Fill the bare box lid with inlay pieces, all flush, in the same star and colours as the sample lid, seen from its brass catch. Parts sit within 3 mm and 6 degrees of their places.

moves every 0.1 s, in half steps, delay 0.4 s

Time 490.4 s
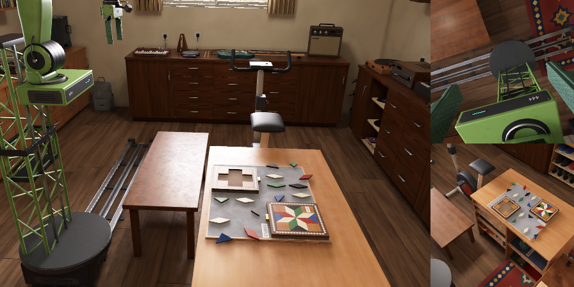C525 R393564645500600500491500400104e320411652

hold
B500496494
B500486480
B500473463
B501463449
B503458442
B504459442
B505465450
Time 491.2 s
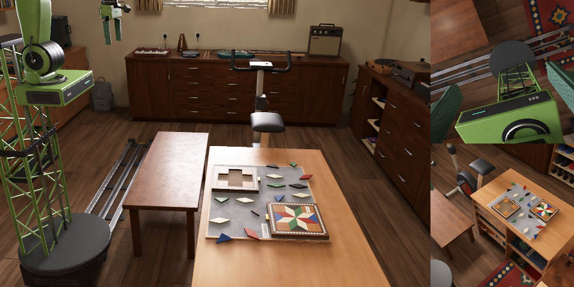C525 R392564634500600500485500401104e320411644

B505475464
B503488482
hold
hold
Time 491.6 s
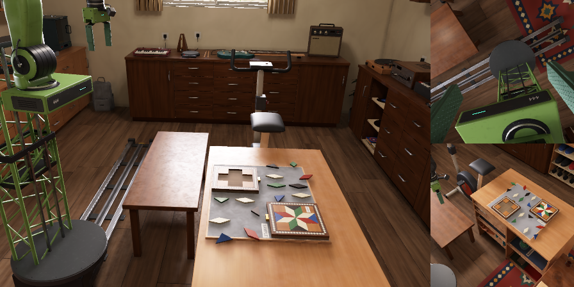C525 R388564599500600500468500405104e318411622

hold
hold
hold
hold
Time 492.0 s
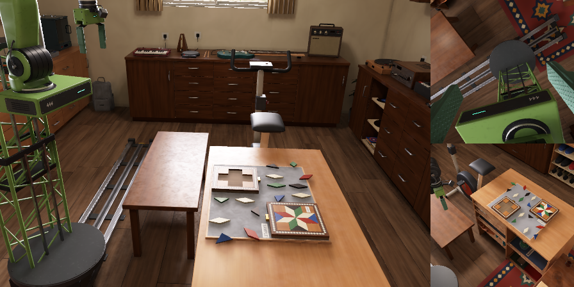C525 R387564593500600500465500406104e318411618

hold
R500502500
R500508500e500508500
R500516500e498518501
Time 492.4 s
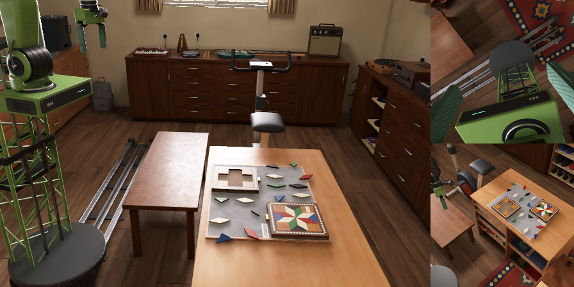C525 R387564593500600500465500406104e318411619

R500526500e498528501
R500536500e500536500
R500546500e504542499
R500552500e512542496
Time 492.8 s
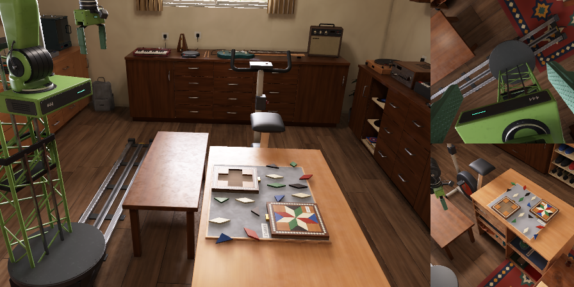C525 R387566593500600500465500406104e318413618

R500546500e508540497
R500540500e502540499
R500538500e500540500
R500538500e498540501
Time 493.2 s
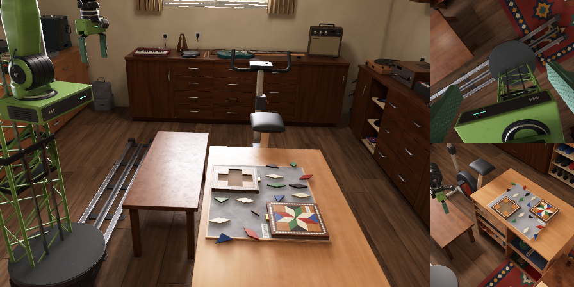C525 R387576593500600500465500406104e320422618

R500538500e498540501
R500536500e498540501
R500540500e500540500
R500542500e502540499
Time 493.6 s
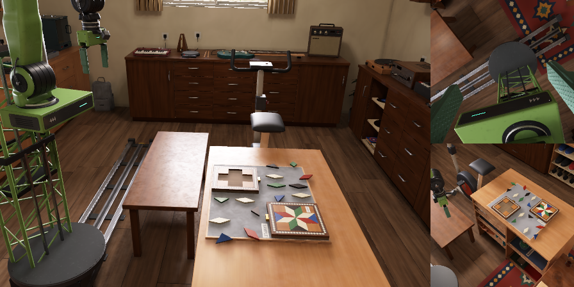C525 R387585593500600500465500406104e320430618

R500538500e498540501
R500538500e498540501
R500540500e500540500
R500540500e500540500
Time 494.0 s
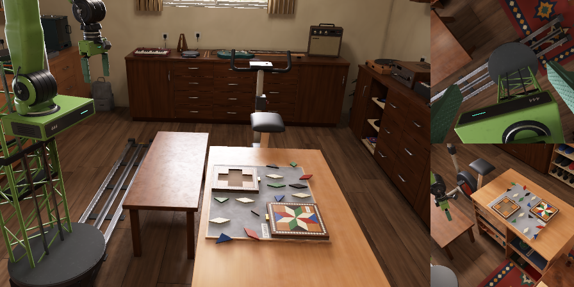C525 R387594593500600500465500406104e320439618

R500540500e500540500
R500540500e500540500
R500540500e500540500
R500536500e496540501
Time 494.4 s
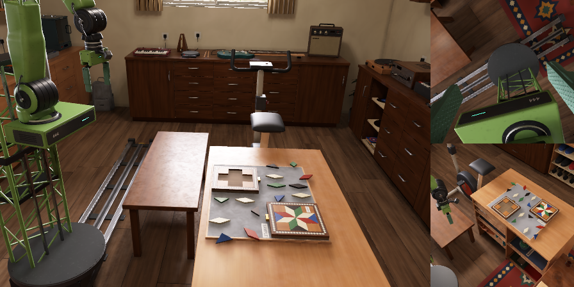C525 R387603593500600500465500406104e320448618

R500536500e494540502
R500530500e488540504
R500522500e488532504
R500510500e494516502
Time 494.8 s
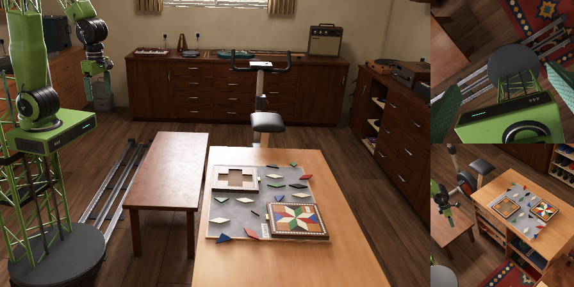C525 R387611593500600500465500406104e320457618

hold
R500502500
hold
hold
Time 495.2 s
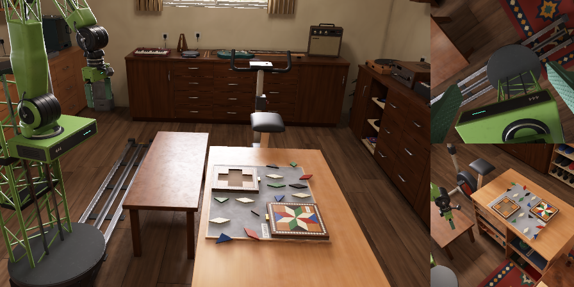C525 R387616593500600500465500406104e318464619

R503502500500500500460
R522504506500500500460
R546508510499500498460
R577514514496500485460
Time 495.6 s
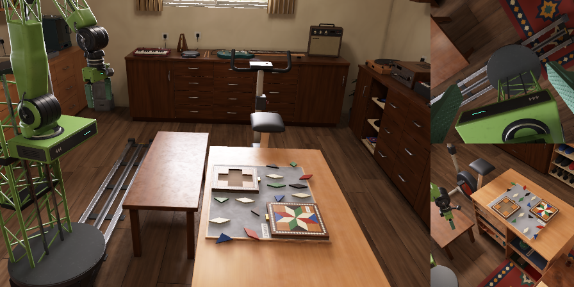C525 R387616593500600500465500406104e318464619

R599516517492498471461
R610518518493498465500
R614520520495498464500
R616522519496500462500
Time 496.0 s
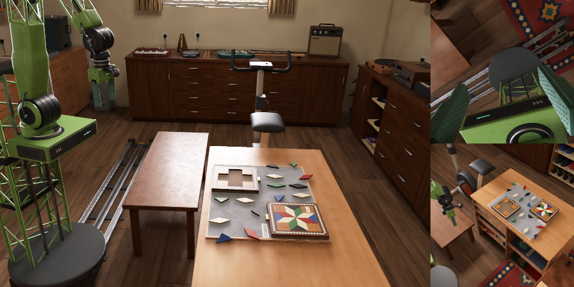C525 R397618595504600499465500406068e325464617

R613522521496500462500
R613522521496498462500
R614522523497498464500
R611524525500498467500
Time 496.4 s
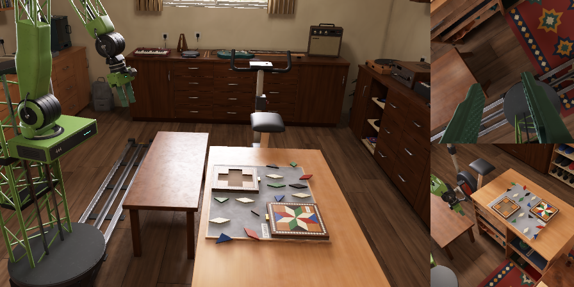C525 R422622599530595494467505406043e339466616

R610526524501498472500
R606530522501498482500
R601532523501498489500
R601534523502498493500
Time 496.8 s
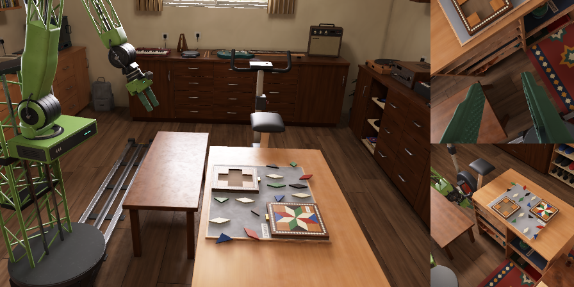C525 R446628604553585493470511405043e360471615

R600536521504498495500
R600538521502498496500
R598538522502498496500
R598538522502498496500
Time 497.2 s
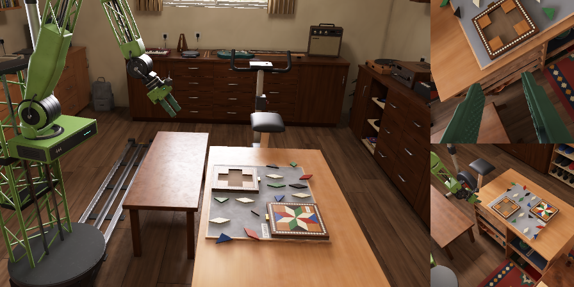C525 R469634609561579495472515405043e381480616

R597542521502498496500
R596544522502498496500
R596542522501498494500
R596544519501498494500
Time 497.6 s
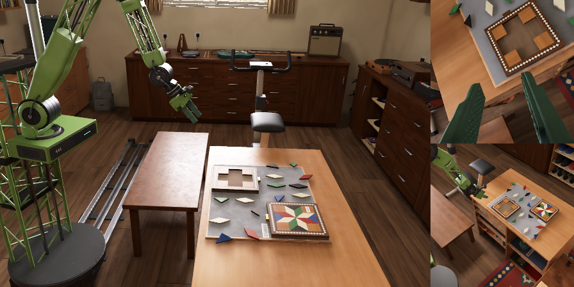C525 R491643614563578497474517405043e400490618

R594546520502498496500
R594546520502498496500
R594548520502498496500
R593550519502498496500
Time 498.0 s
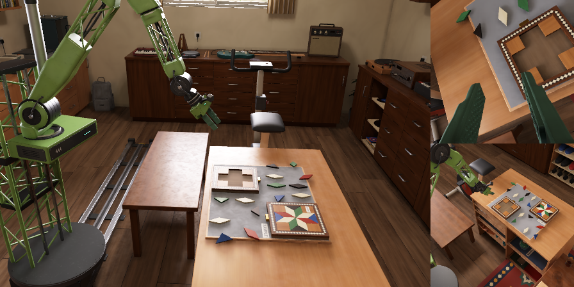C525 R513653619565576498476519405043e417502621

R590552518
R586554519501500507500
R583560519500498523500
R575560518500498533500
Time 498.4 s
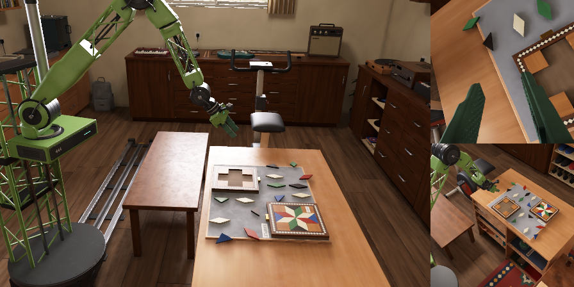C525 R534664624566575501478521405043e433517623

R566560517499500538500
R561560516499500538500
R559562515499498538500
R554560514499498541500
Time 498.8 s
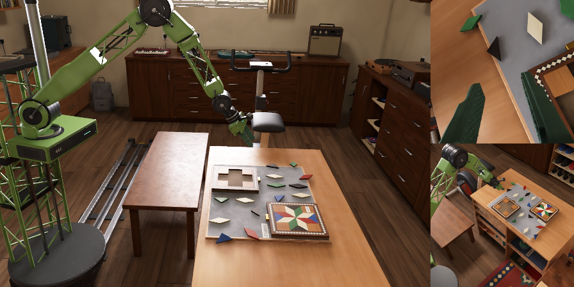C525 R552677628554584501475517405043e446532625

R544556511499500541500
R535552509499500538500
R523542507499500531500
R515532506498500524500
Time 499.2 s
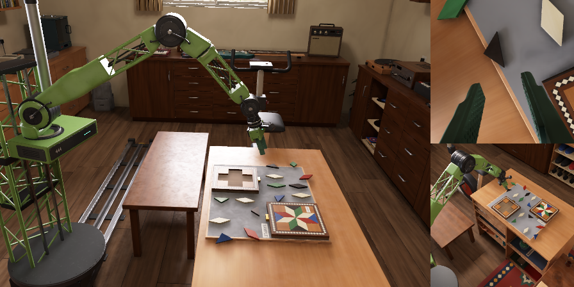C525 R565690631526597501472508404043e460554628

R507516502
hold
hold
hold
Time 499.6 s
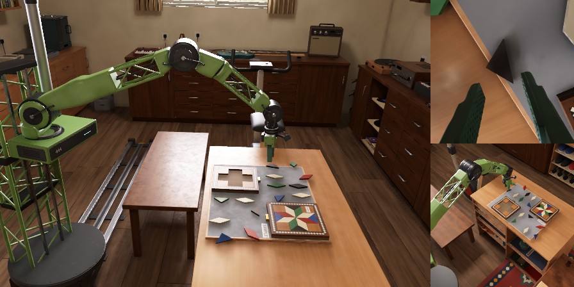C525 R571699633501600500471500404043e471577629

hold
hold
R498498501
hold
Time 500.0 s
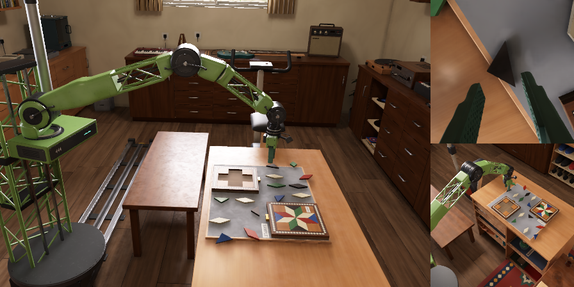C525 R571700633500600500471500404043e471579629

hold
hold
R512518499500502500500
R522534496500506500500
R518538496
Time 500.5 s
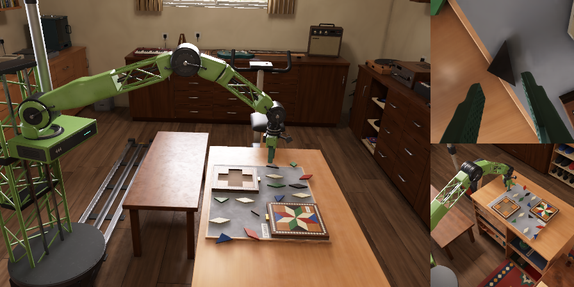C525 R571700633500600500471500404043e471578629

R504522499
R500508500500500500500
R500508500
hold
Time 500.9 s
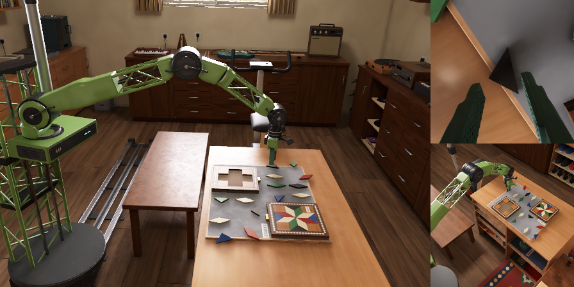C525 R574705633500600500469500405043e473585629

R500498500500500500483
hold
hold
hold
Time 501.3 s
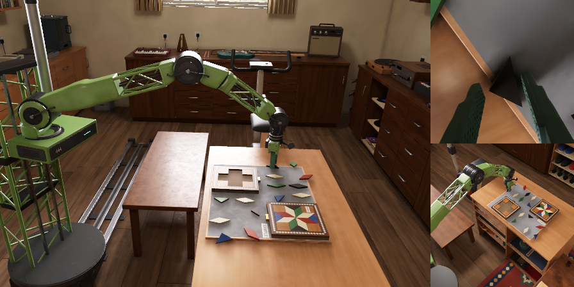C525 R574707633500600500468500405043e474587629

hold
hold
R500496500500500500495
R499478498
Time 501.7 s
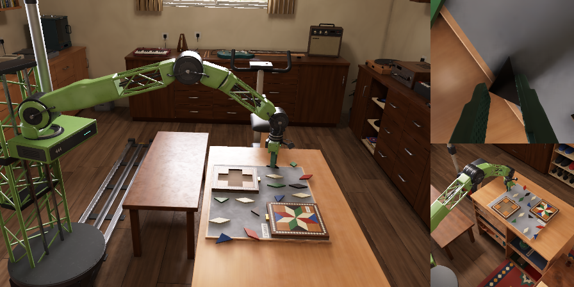C525 R574707633500600500468500405030e474587629

R494458495
R480458480500498500500
R465472461500494500500
R449482444500492500500
R438484437500490500500
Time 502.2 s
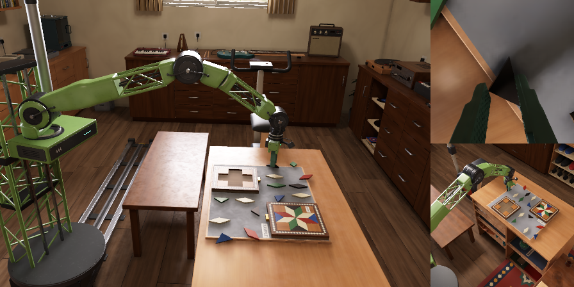C525 R574704632500600500468500405030e472583628

R436488434500490500500
R437494432500490503500
R436496434500490503500
R434498432500490500500
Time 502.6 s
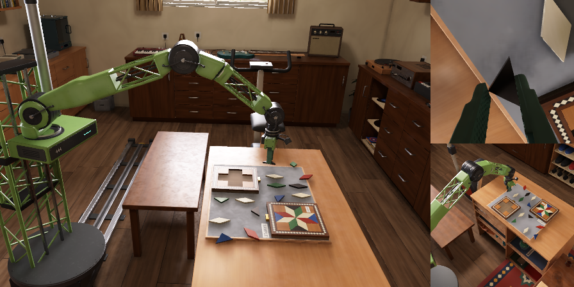C525 R565698623501600500473500404030e467568621

R434500432500490500500
R436502431498490501500
R437504432500490503500
R438506434501490502500
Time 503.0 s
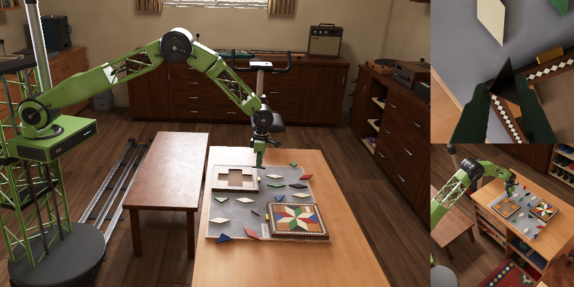C525 R550696608500600500481500402030e461557612

R443510440500490500500
R451510450500492500500
R465510461498494501500
R478512474498494501500
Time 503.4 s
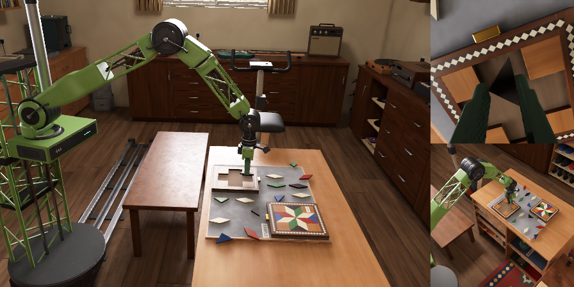C525 R536697593500600500489500401030e456550601

R489508489
hold
R500500500
hold
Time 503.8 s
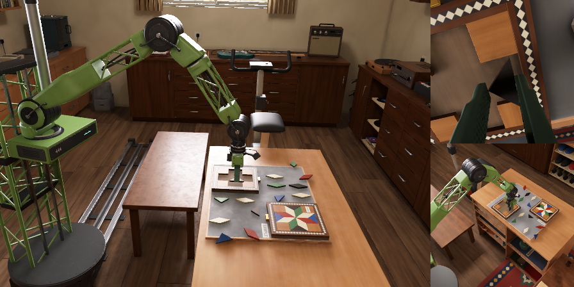C525 R526700582500600500495500400030e454547595

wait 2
R503504500
R504506499
R504508499
R502508499
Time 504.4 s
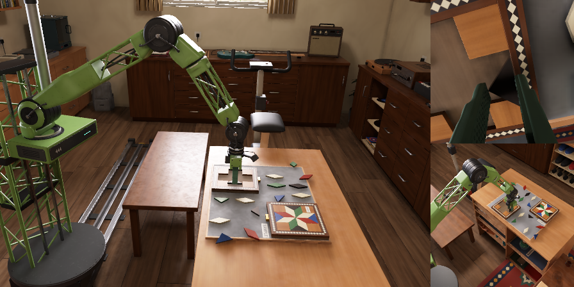C525 R525700581500600500496500400030e454547595

R500510500
R500512500
R500510500
R500506497500500500510
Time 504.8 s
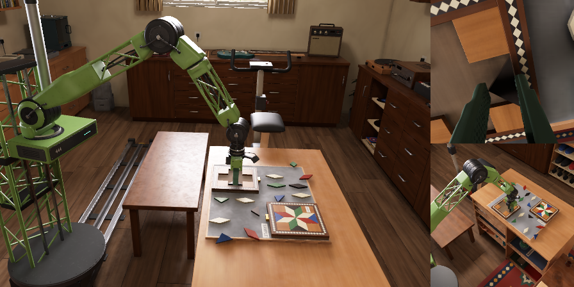C525 R526702581500600500495500400030e455549595

R500502497500500500504
hold
hold
hold
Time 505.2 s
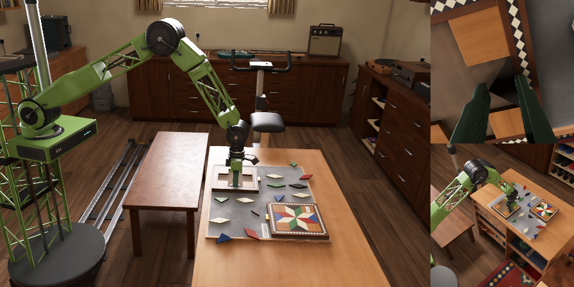C525 R526704581500600500495500400030e455550595

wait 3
R500502500
hold
hold
R500490500
R502480503502498499500
R521476517502490499500
R543482532503482498508
R564488549502472496500
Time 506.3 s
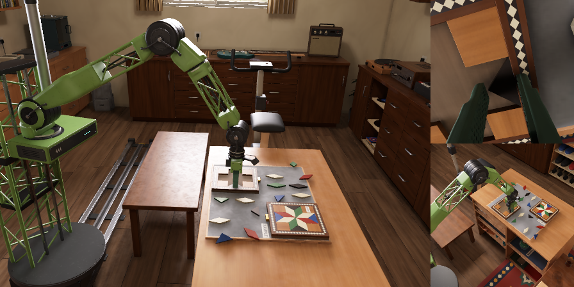C525 R526703581500600500495500400034e455550595

R577486559504466495500
R583490567504464495500
R583496565502464493500
R585496563504464492500
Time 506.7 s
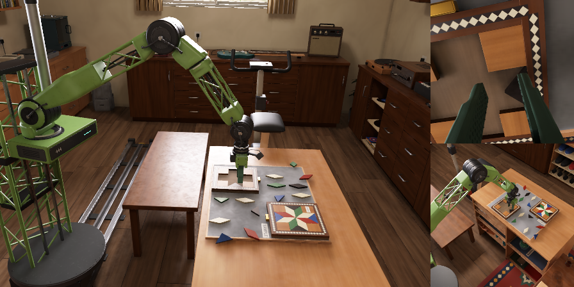C525 R535699587502600501509501400042e456551599

R585498563504464492500
R585500563503464490500
R583500565503464490500
R583502565501464492500
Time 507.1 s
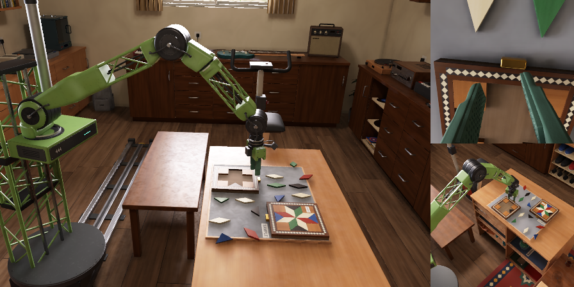C525 R553697602505600505536503407042e462559607

R583504565501464492500
R584506566503464490500
R582508563501466489500
R577512557500468490500
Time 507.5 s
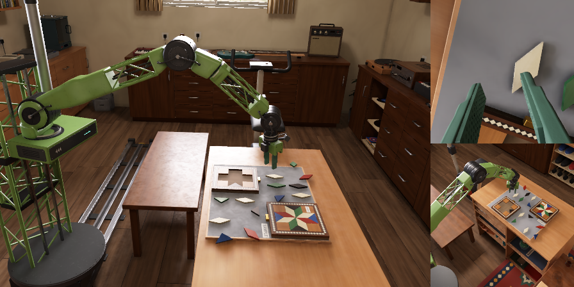C525 R572697616509599508561501421042e469573615

R568512551500468490500
R554514539500474490500
R536512527499482493500
R518506514500490497500
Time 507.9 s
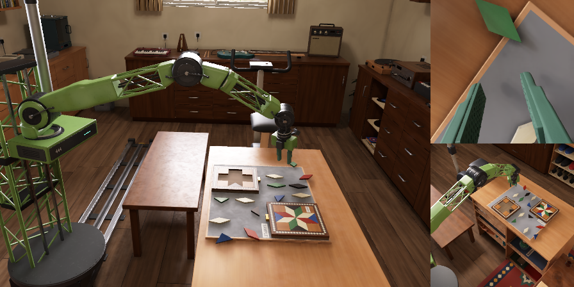C525 R590698630513598512580497440042e475592623

hold
R500498500
hold
hold
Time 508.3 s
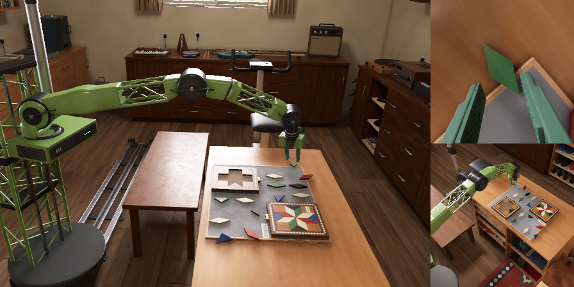C525 R599701637515598514588493453042e478606626

hold
R506508508499502498500
R512516516496504498500
R511522517496504498500
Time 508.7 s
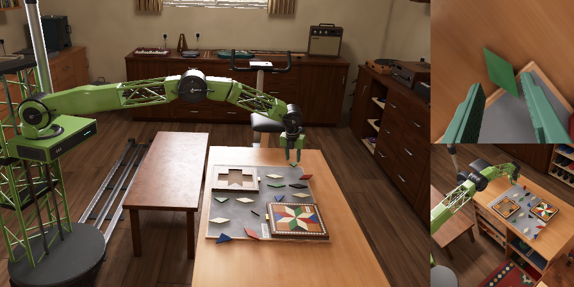C525 R599701637515598514588493453042e478606626

R507520512
R504518505
R504520502
R503514500
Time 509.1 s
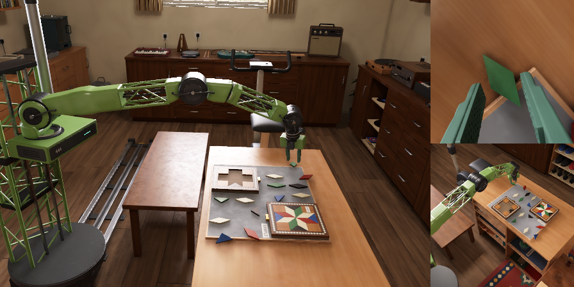C525 R600704640516598512587491451042e479610628

hold
hold
R499500498500500500485
hold
